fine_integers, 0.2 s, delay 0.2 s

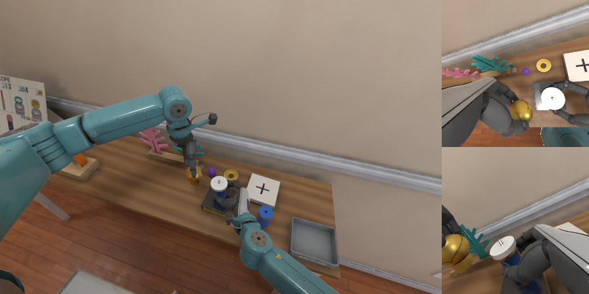R 457 132 866, 31 87 -37, 94 -34 0, 34, tips 16 23 124, 22 72 125, 6 72 124. L 446 217 955, -51 -33 -80, -66 -44 60, 39, tips 15 -21 124, 21 -75 125, 3 -75 125. Base. Camera 126 25 1423, 67 22 -71, 31 -95 0
45663,13241,86586,-17808,-12478,-12007,3449,1646,2269,12404,2175,7222,12496,552,7215,12415,44580,21748,95452,22389,-12001,-4077,3886,1546,-2083,12415,2093,-7459,12527,315,-7480,12529,0,0,0

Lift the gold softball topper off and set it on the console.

45654,13167,86257,-17852,-12506,-11976,1983,1650,5768,11107,2021,4563,11611,537,6007,12010,43754,26128,88803,16662,-20662,-6838,2404,1750,-4998,11514,2080,-5458,12030,439,-6480,12220,-8,-5,0
